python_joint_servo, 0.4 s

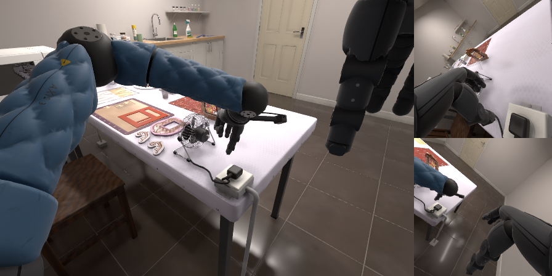R joints 152 4 -82 92 -79 98 -90, 427 70 1132, 0 0 -100, 100 0 0, 96, tips 17 -13 122, 29 106 124, 6 107 125, -18 107 121. L joints -43 140 51 100 69 -87 100, 634 358 889, -4 21 -98, -67 -73 -13, 60, tips 17 -8 123, 27 -85 125, 6 -85 124, -13 -40 66. Torso joints 190. Camera 200 60 1212, 65 56 -51, 65 -76 0
right.servo_j([2.652, 0.064, -1.434, 1.612, -1.372, 1.710, -1.567])
right.gripper.move(0.096)
right.move_thumb(0.017, -0.013, 0.122)
right.move_index(0.029, 0.106, 0.124)
right.move_middle(0.006, 0.107, 0.125)
right.move_ring(-0.018, 0.107, 0.121)
left.servo_j([-0.754, 2.439, 0.888, 1.740, 1.204, -1.518, 1.751])
left.gripper.move(0.060)
left.move_thumb(0.017, -0.008, 0.123)
left.move_index(0.027, -0.085, 0.125)
left.move_middle(0.006, -0.085, 0.124)
left.move_ring(-0.013, -0.040, 0.066)
torso.move(0.190)

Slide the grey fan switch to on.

right.servo_j([2.652, 0.064, -1.434, 1.613, -1.372, 1.710, -1.567])
left.servo_j([-0.707, 2.366, 0.814, 1.714, 1.127, -1.288, 1.187])
left.move_ring(-0.013, -0.040, 0.067)
